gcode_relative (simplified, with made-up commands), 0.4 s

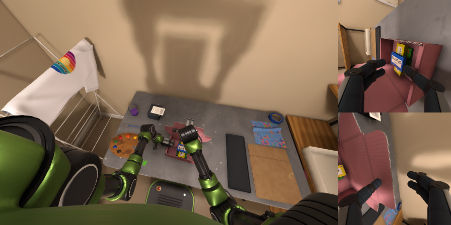R 501 -31 1063, 84 -6 -54, 54 -4 84, 55, tips 0 -37 145, 12 35 147, -12 35 147. L 414 67 870, -6 -86 -51, 4 51 -86, 37, tips 0 27 145, 12 -27 146, -12 -28 146. Base. Camera 98 14 1785, 54 12 -83, 21 -98 0

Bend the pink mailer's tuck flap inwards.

T1 G91 G1 X-0.8 Y0.7 Z-34.8 A0.4 B0.5 C0.5 S55.7
T2 G91 G1 X0.0 Y0.0 Z0.0 A0.0 B0.0 C0.0 S63.9
T2 M100 (thumb) 0.0 2.9 -0.3
